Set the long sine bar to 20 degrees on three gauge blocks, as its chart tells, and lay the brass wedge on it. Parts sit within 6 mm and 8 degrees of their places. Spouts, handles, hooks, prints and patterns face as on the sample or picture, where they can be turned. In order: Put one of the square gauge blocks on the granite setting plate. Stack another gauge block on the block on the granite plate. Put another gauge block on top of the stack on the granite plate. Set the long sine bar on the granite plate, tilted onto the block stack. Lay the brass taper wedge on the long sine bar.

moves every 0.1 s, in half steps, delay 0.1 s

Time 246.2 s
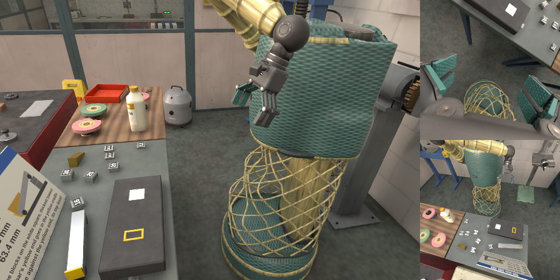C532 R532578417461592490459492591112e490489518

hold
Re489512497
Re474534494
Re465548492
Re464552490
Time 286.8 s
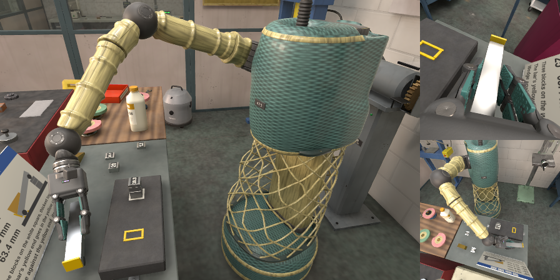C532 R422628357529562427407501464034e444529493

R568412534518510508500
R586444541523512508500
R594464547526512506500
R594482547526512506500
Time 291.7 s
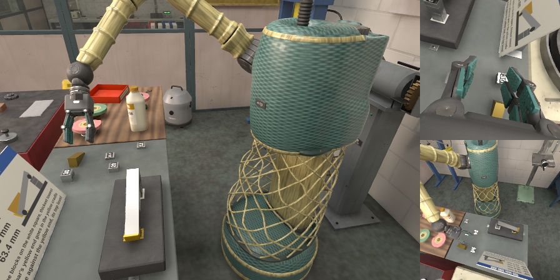C532 R392612439509572431401500487056e448496550

R438534568495502499500
R444540563496502500500e474554552
R461544544496502500500e476552539
R476544526e480544521
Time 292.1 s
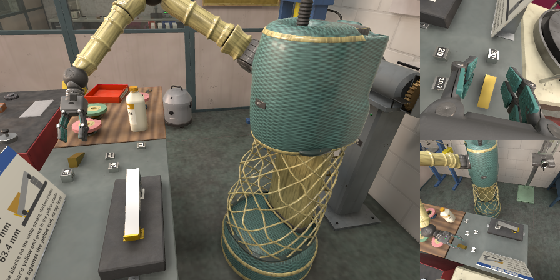C532 R380619452509569428401500488056e442507562

R492526509e491522508
R500508500e497506502
Re500498500
hold
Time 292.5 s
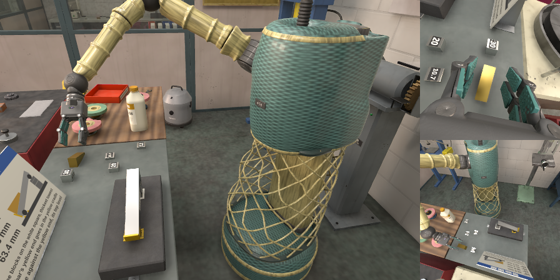C532 R377625455509568427401500488056e439513565

hold
R500500500
hold
R502500499
hold
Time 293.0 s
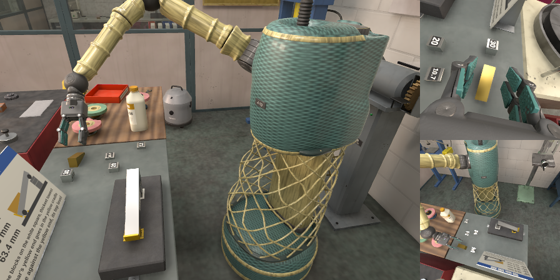C532 R377625455509568427401500489056e439513565

hold
hold
R502520487
R502542476498500501500
R501552474
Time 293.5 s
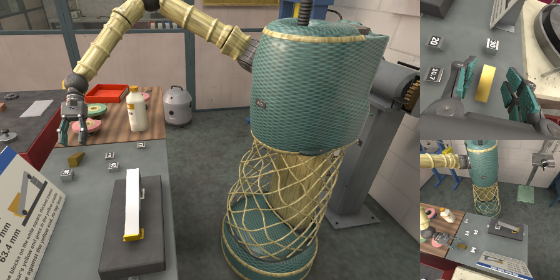C532 R377627454508568427401500489056e438514564

R502546483
R502534492
R502522496
R502510499
